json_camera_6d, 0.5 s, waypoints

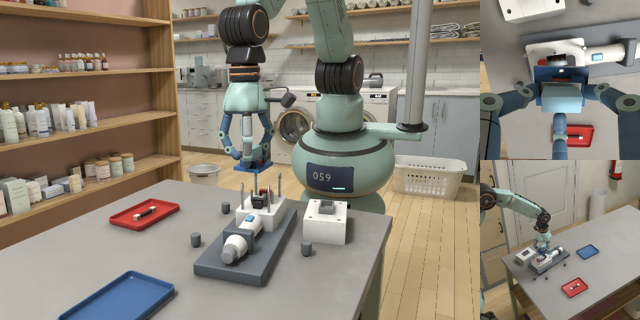R 14 -9 750, 3 97 25, -84 16 -52, 46, tips 0 -35 146, 31 21 146, -18 10 142. Base. Camera 1145, -3 -97 -26
{"arm": {"position": [0.014, -0.009, 0.750], "rotation": [0.541, 0.196, -0.818, -0.841, 0.155, -0.518], "gripper": 0.046, "thumb": [0.000, -0.035, 0.146], "index": [0.031, 0.021, 0.146], "middle": [-0.018, 0.010, 0.142]}, "base": [0.000, 0.000, 0.000]}

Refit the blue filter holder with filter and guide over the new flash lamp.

{"arm": {"position": [0.030, 0.032, 0.757], "rotation": [0.681, 0.158, -0.715, -0.732, 0.188, -0.655], "gripper": 0.031, "thumb": [0.000, -0.023, 0.143], "index": [0.020, 0.005, 0.142], "middle": [-0.018, 0.010, 0.142]}, "base": [0.000, 0.000, 0.000]}
